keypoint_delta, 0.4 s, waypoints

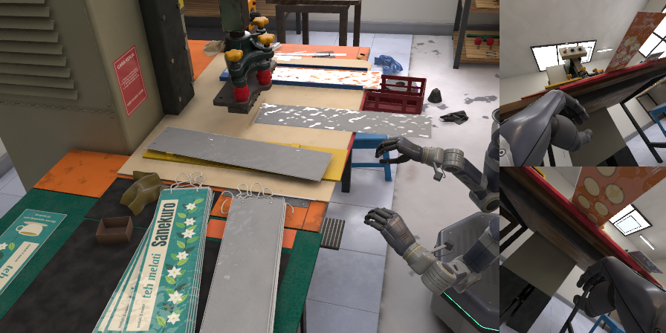R 378 1021 1378, -82 51 27, -49 -86 12, 14, tips 15 33 124, 21 61 126, 4 62 125, -12 62 122, -28 64 110. L 285 989 1035, -52 34 79, 26 94 -23, 17, tips 15 -31 124, 21 -63 126, 4 -62 125, -12 -63 121, -27 -65 110. Base. Camera 1580, -5 59 80, 100 9 0

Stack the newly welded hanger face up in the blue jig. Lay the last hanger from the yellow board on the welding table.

R563433483475441534493425533t500500500i500500500m500500500r500499500l500500500 L496348473468533446454529450t499500500i500499500m500500500r500500500l500501500 B500500500
